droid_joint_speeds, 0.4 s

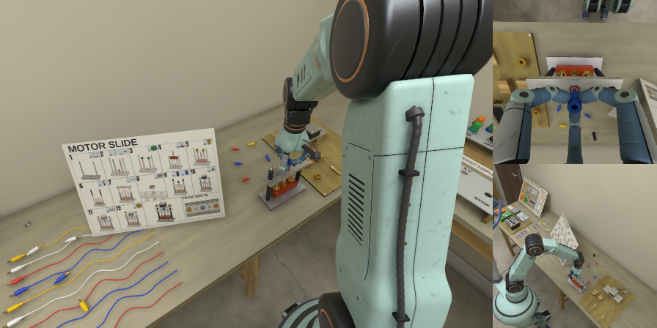R joints 28 17 111 5 45 -93, 380 -210 149, -1 0 -100, 48 87 0, 14, tips 0 -16 131, 13 7 131, -13 7 131. Torso joints 278. Base. Camera 39 167 696, 56 -37 -74, -55 -84 0

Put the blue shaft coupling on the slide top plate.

[0.00, 0.05, 0.02, 0.01, -0.07, 0.00, 1.00, 0.000, 0.000, 0.000, 0.000, 0.000, 0.000, 0.000, 0.000, 0.000, 0.000, 0.000, 0.000, 0.000]
